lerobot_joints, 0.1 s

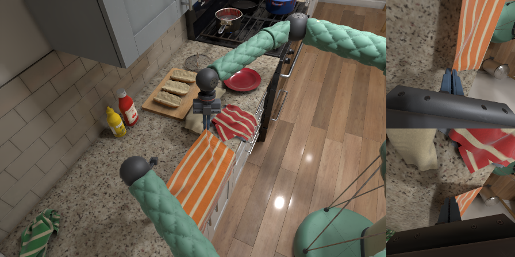R joints 89 31 -91 91 101 -73 128, 838 -3 554, -5 32 -95, -94 -33 -6, 2. L joints 73 45 -65 80 81 -105 -66, 895 369 554, -11 -3 -99, -98 14 10, 2. Torso joints 716. Base. Camera 594 642 1366, 28 -58 -76, -94 -34 -8
{"right_j1.pos": 89.0, "right_j2.pos": 30.6, "right_j3.pos": -91.4, "right_j4.pos": 90.8, "right_j5.pos": 100.9, "right_j6.pos": -73.1, "right_j7.pos": 128.3, "right_grip.pos": 2, "left_j1.pos": 73.4, "left_j2.pos": 44.8, "left_j3.pos": -64.8, "left_j4.pos": 80.2, "left_j5.pos": 80.6, "left_j6.pos": -104.7, "left_j7.pos": -65.6, "left_grip.pos": 2, "t1.pos": 715.5, "forward.pos": 0.0, "left.pos": 0.0, "turn_left.pos": 0.0}

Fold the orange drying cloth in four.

{"right_j1.pos": 88.2, "right_j2.pos": 29.6, "right_j3.pos": -91.5, "right_j4.pos": 87.5, "right_j5.pos": 102.0, "right_j6.pos": -73.6, "right_j7.pos": 127.3, "right_grip.pos": 0, "left_j1.pos": 73.7, "left_j2.pos": 42.7, "left_j3.pos": -65.5, "left_j4.pos": 76.4, "left_j5.pos": 80.0, "left_j6.pos": -105.0, "left_j7.pos": -67.2, "left_grip.pos": 0, "t1.pos": 715.7, "forward.pos": 0.0, "left.pos": 0.0, "turn_left.pos": 0.0}
